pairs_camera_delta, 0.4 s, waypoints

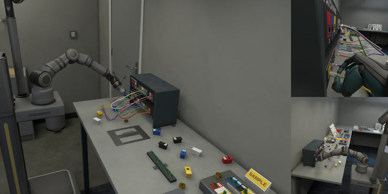R -120 6 1701, 59 71 39, 18 36 -92, 2, tips 14 28 90, 16 48 92, 6 37 53. Base. Camera 706, 5 -93 -36

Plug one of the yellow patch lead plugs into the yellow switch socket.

position x=+1 y=+0 z=-1 rotation rx=-0.9 ry=-7.6 rz=+1.0 grip=-2 thumb thumb_x=+1 thumb_y=+7 thumb_z=-3 index index_x=+1 index_y=-7 index_z=-4 middle middle_x=+0 middle_y=+0 middle_z=+0 | base forward=+0 left=+0 turn_left=+0.0
